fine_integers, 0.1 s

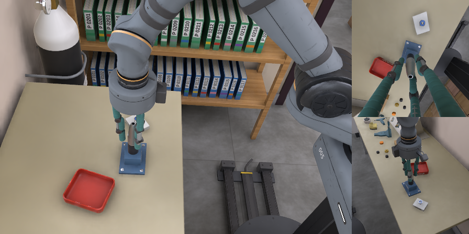R 553 -142 99, 0 0 -100, -50 -87 0, 37. Camera 511 371 781, -7 -65 -76, -100 0 10
55275,-14243,9852,30329,-8082,14,3681

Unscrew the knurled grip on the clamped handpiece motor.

55248,-14206,9844,28776,-12534,8,3685
